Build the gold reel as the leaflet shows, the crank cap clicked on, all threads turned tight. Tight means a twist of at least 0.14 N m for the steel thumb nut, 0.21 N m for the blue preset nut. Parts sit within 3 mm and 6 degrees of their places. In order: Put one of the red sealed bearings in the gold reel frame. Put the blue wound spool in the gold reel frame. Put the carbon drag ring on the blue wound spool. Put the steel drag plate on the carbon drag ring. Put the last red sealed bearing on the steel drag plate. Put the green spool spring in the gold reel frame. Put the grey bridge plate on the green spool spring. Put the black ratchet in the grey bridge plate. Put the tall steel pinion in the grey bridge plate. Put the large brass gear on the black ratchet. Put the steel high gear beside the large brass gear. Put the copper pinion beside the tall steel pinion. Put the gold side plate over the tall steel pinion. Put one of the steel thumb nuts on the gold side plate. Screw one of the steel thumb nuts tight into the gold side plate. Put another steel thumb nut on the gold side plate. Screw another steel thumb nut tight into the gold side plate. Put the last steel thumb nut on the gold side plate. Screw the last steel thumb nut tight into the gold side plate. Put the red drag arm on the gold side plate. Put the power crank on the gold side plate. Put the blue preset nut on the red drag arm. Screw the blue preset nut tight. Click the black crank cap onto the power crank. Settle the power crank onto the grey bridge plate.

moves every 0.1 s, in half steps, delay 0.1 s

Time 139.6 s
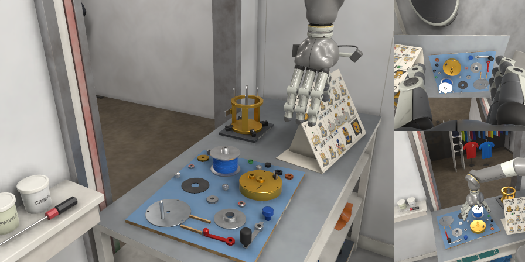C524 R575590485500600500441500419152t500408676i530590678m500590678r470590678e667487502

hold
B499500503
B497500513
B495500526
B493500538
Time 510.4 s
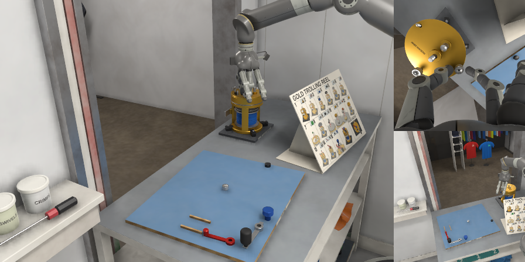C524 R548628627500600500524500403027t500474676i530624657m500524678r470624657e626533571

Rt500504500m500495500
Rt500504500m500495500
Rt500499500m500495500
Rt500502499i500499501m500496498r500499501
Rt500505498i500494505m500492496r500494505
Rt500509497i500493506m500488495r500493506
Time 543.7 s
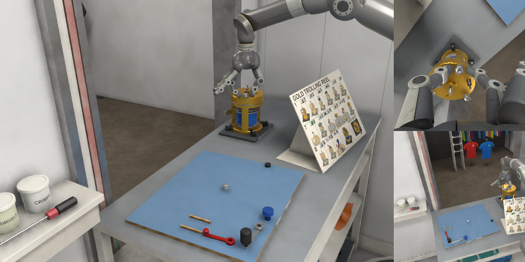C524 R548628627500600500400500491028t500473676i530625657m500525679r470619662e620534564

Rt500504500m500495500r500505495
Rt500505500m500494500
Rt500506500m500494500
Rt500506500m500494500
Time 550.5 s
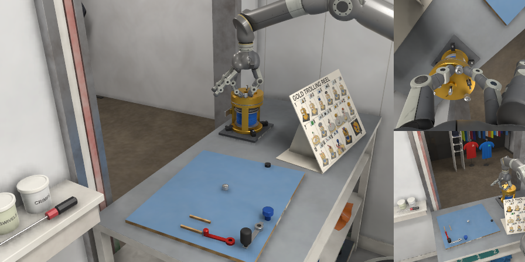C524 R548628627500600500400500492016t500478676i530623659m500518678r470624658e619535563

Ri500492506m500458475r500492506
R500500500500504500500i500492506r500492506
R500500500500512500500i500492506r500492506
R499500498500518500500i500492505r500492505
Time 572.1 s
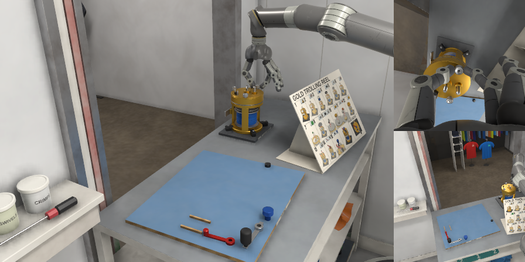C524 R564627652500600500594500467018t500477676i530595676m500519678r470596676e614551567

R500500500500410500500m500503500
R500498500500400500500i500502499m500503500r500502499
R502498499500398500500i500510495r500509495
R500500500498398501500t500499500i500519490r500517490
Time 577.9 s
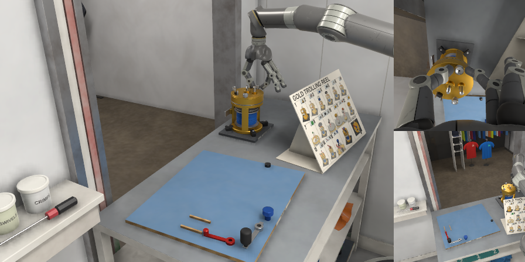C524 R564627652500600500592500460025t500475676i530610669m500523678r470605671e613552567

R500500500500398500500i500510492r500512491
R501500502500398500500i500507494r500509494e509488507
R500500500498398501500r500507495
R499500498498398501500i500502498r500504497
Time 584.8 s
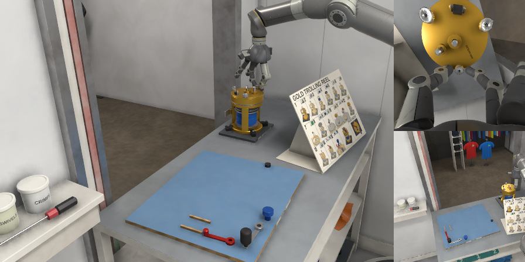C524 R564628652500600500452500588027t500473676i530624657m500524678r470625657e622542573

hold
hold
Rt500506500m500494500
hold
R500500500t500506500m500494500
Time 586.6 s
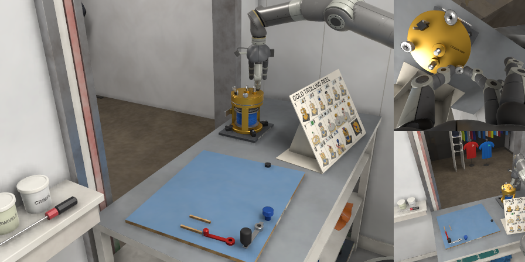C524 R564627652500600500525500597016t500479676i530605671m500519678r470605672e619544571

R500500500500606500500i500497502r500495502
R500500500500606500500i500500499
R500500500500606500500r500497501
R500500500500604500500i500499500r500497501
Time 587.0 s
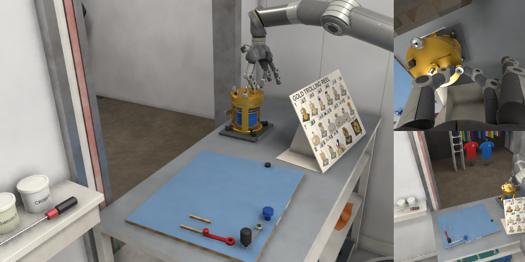C524 R564627652500600500587500549016t500479676i530601674m500519678r470598675e616547569

R500500500500602500500i500496502
R500500500500602500500i500494503
R500500500500602500500e487522489
R502500499500602500500
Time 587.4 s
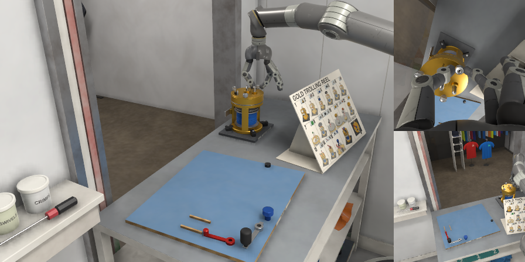C524 R564628652500600500596500472016t500479676i530598675m500519678r470595676e614550567

R500500500500602500500
R501500502500602500500
R502500499500602500500
R500500500500574500500
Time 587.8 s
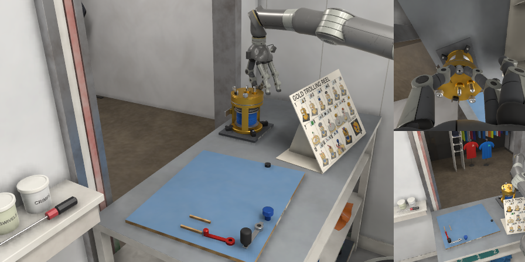C524 R564628652500600500547500412016t500479676i530596676m500519678r470595676e612555565

R500500500500532500500
hold
hold
Rt500506498i500499500m500491497
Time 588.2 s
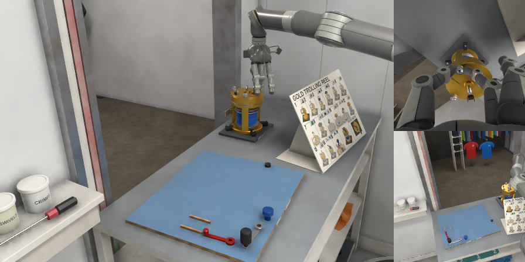C524 R564628652500600500515500401016t500479676i530596676m500519678r470595676e611556565

R500500500500494500500t500502499i500499500m500497499
R500500500500478500500t500499500i500501500m500501500
R500500500500460500500t500498500i500501500m500502500
R502500499500434500500t500497500m500503500
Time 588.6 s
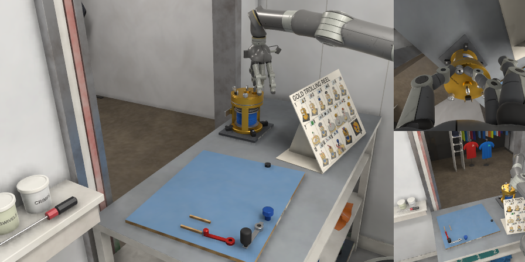C524 R564628652500600500527500404019t500478676i530596676m500520679r470595676e611556565

R502500499500410500500t500495500i500502499m500504500r500502499
R500498500500400500500i500515492r500514492e507488503
R500498500500396500500i500520488r500520489
R500500500500396500500t500499500i500520487r500518489
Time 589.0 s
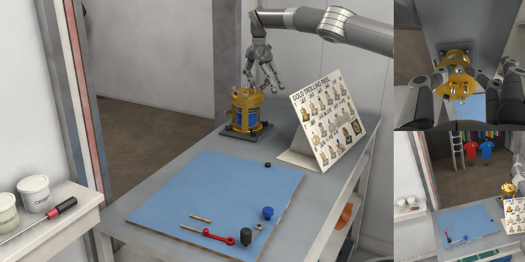C524 R564628652500600500582500442027t500474676i530605672m500524679r470603672e613553566

R500500500500398500500i500512491r500513491
R500500500500398500500i500509492r500510492
R500498500500398500500t500501499i500506495r500508494
R501500502500398500500r500505496
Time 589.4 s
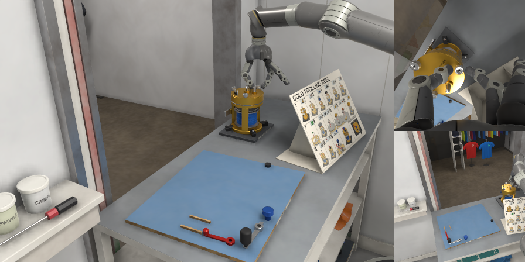C524 R564628652500600500598500518028t500473676i530621660m500525679r470621660e615549568

R500500500500398500500
R500498500500398500500
R500498500500396500500r500502498
R500498500500398500500
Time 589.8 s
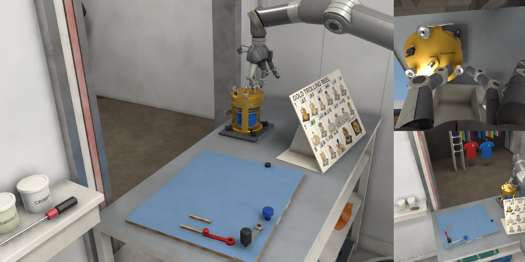C524 R564627652500600500556500583027t500474676i530625657m500525679r470622660e618546570

R500500500500398500500r500504496e508492509
R500500500498398501500
R500500500500398500500
R503500501500410500500
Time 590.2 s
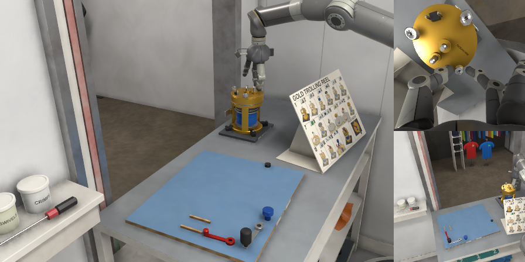C524 R564628652500600500481500598027t500474675i530624657m500525679r470622659e620543572

R502500499500450500500r500504496
R500500500500486500500
hold
Rr500503497
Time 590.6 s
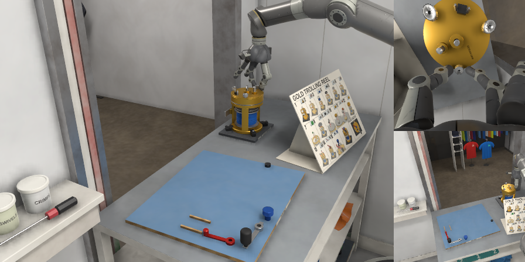C524 R564628652500600500450500587027t500474675i530624657m500525679r470622659e622542573

Rt500504500m500494499
hold
Rm500494500r500503497
Rt500504500m500495500
Rt500501500m500497499r500503497
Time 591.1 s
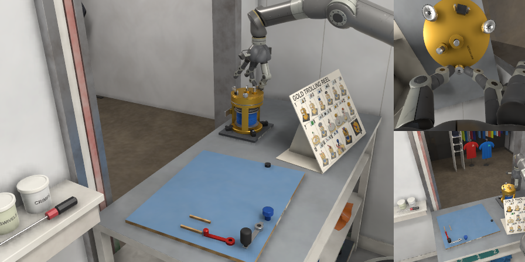C524 R564628652500600500451500587019t500477676i530624657m500520679r470621660e622542573

Rt500504499i500497502m500492497r500501499
Rt500507497i500493506m500488495r500497503
Ri500493506r500493505
R500500500500506500500t500508497i500492506m500487495r500492506
R500498500500528500500i500492506r500492506
R499498498500552500500i500492506r500492505
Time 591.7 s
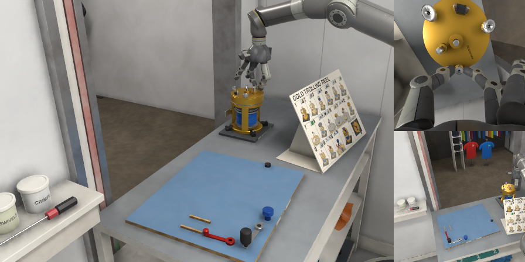C524 R564628652500600500452500588017t500478675i530617664m500519678r470614666e622542573

R499500498500578500500i500492505r500495503
R500498500500596500500
R500498500500600500500r500495503
R500500500500602500500i500495503e483516487
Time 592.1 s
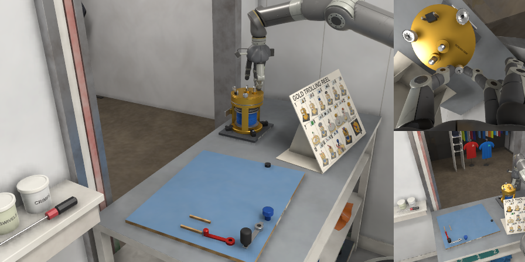C524 R564628652500600500506500600017t500478675i530606671m500518678r470606671e620543572

R500498500500604500500i500493503
R500498500500606500500
R500498500500606500500i500496502m500488496
R500500500500606500500i500496502r500499500
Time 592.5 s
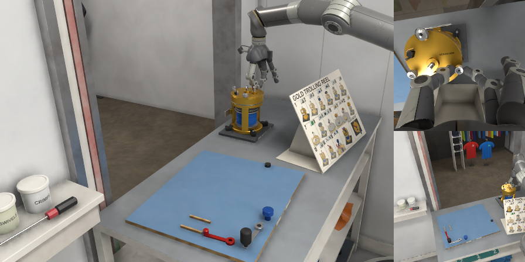C524 R564628652500600500576500565017t500478675i530599674m500518678r470602674e617547569

R500500500500604500500
R500498500500604500500i500497501r500498501
R500500500500602500500r500497501
R500500500502602499500
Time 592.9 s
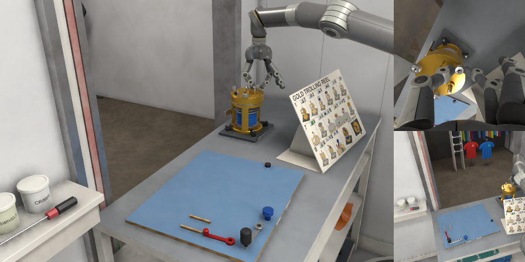C524 R564628652500600500600500490017t500478675i530595676m500519678r470601674e615550567

R500498500500602500500e487524489
R500500500500602500500r500497501
R501498502500602500500
R501498502500600500500
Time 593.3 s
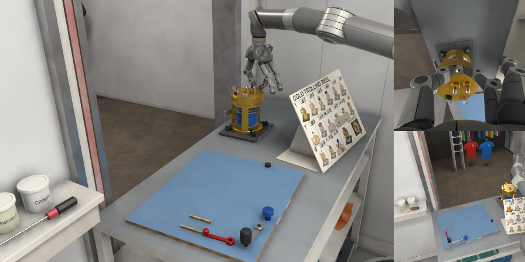C524 R564628652500600500564500423017t500478675i530595676m500519678r470597675e612554565

R500500500500574500500
R500500500500532500500
hold
R503498501500500500500
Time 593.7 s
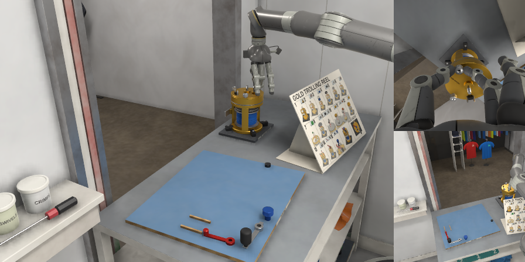C524 R564628652500600500515500401017t500478675i530595676m500519678r470595676e611557565

Rt500507498
R500498500500498500500t500503499m500494498
R500498500500496500500t500499500m500501500
R500500500500486500500t500498500m500502500
R500500500500470500500t500497500m500503500
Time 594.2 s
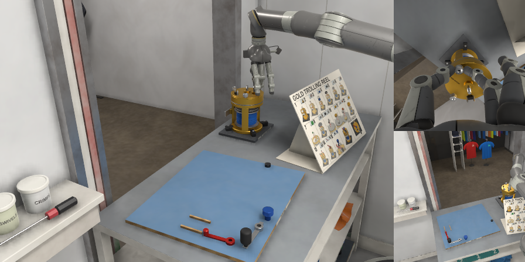C524 R564628652500600500517500401018t500478676i530595676m500519678r470595676e611557565

R502500499500444500500t500497500
R500500500500418500500t500498500m500502500
R500500500500402500500i500511494m500502500r500511494
R501498502500398500500i500517491r500517491
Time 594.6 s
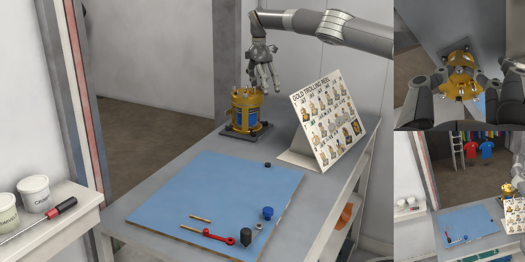C524 R564628652500600500555500416024t500475676i530595676m500522678r470595676e612554566

R503498501500398500500i500517490r500517490
R500498500500396500500i500515490r500515490
R500500500500396500500i500513491r500513490e507490503
R500500500500398500500i500510493r500510492
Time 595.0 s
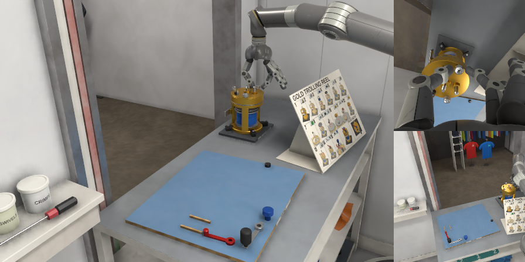C524 R564628652500600500598500481026t500474676i530613666m500524678r470614665e615550567

R499500498500398500500i500506495
R500498500500398500500t500499500
R500500500498398501500
R500500500498398501500r500501499
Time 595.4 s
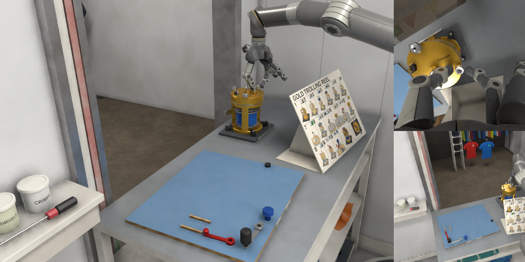C524 R564627652500600500583499556026t500474676i530624658m500524678r470624658e616547569

R500500500500398500500
R500498500500398500500
R502500499500398500500
R501500502500396500500
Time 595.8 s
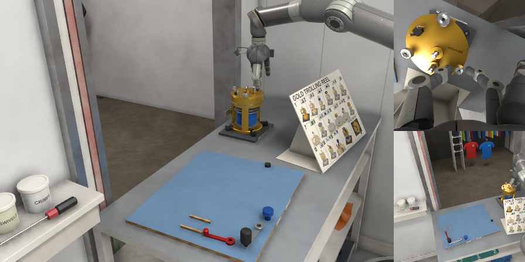C524 R564628652500600500518500598027t500473676i530624657m500524678r470624657e619544572

R500498500500400500500
R500500500500434500500
R500500500500476500500
hold
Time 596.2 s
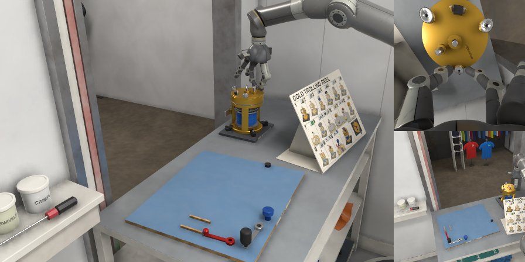C524 R564628652500600500452500588027t500473676i530624657m500524678r470624657e622542574

hold
hold
hold
Rt500505500m500494500
hold
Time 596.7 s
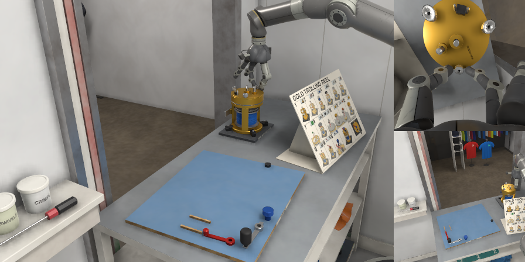C524 R564628652500600500451500587027t500474676i530624657m500524678r470624657e622542574

Rm500494500
Rt500505500m500498500
Rt500502499m500495498r500499501
Rt500504498i500496504m500491496r500495504
Rt500507497i500493506m500486494r500493506
Ri500493506m500487495r500492506
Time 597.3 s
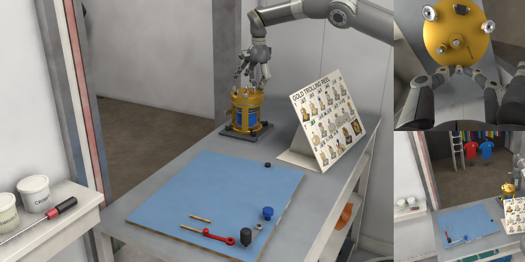C524 R564628652500600500451500587017t500478676i530624658m500519678r470623658e622542574

R502498499500508500500i500492506r500492506
R502498499500528500500t500507498i500492506r500492506
R502498499500554500500i500492506r500492505e489506490
R502498499500580500500i500492505r500492505
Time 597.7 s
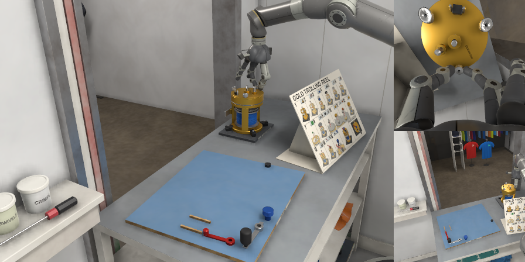C524 R564628652500600500460500591016t500478675i530614666m500518678r470613666e622542573

R500500500500596500500i500493505r500492505
R500498500500602500500i500495503r500492505
R500498500500602500500i500496502r500492504
R500500500500604500500i500499500r500491504
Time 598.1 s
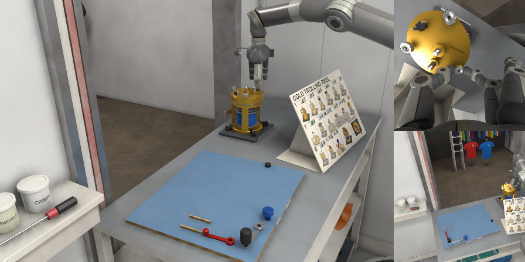C524 R564628652500600500527500596016t500478676i530606672m500518678r470603672e619545571

R501498497500606500500i500498501
R500498500500608500500i500496502
R500500500500606500500e485518486
R500500500502604499500
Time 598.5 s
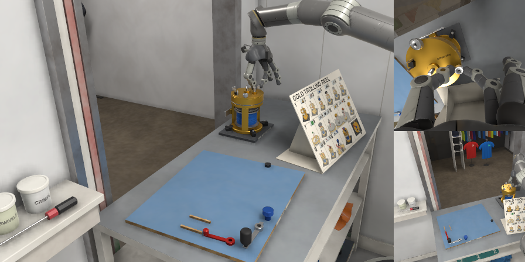C524 R564628652500600499589500546016t500478676i530602673m500518678r470595676e617547569

R500498500502602499500i500497501
R500498500500602500500
R500498500500602500500i500497501
R500500500500602500500i500497501
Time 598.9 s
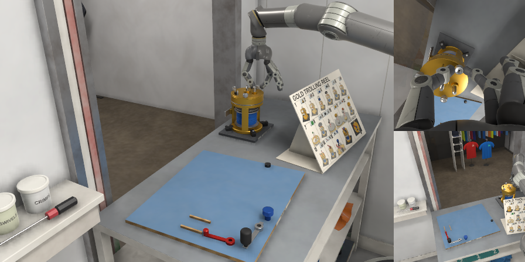C524 R564628652500600500595500469016t500478676i530598675m500518678r470595676e614551567

R500498500500602500500
R500498500500602500500
R500500500500600500500e490524495
R500498500500570500500
